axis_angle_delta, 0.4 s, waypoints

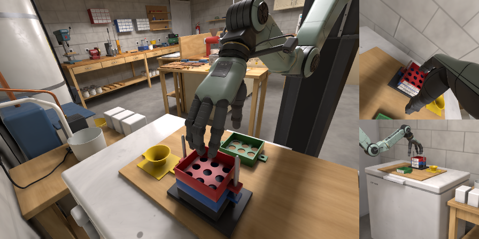R 728 -214 158, 3 1 -100, 99 -16 2, 112, tips 19 -9 148, 27 118 151, 5 124 150, -16 123 145. Camera 1037 -111 373, -72 -51 -46, -53 84 -10

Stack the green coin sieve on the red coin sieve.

position: -8.9 1.3 -2.0; rotation: 0.40 0.88 0.26 0.7; gripper: 11.5; thumb: 0.0 -0.3 0.0; index: 0.0 0.7 -0.2; middle: 0.0 0.1 0.0; ring: 0.0 0.3 0.0
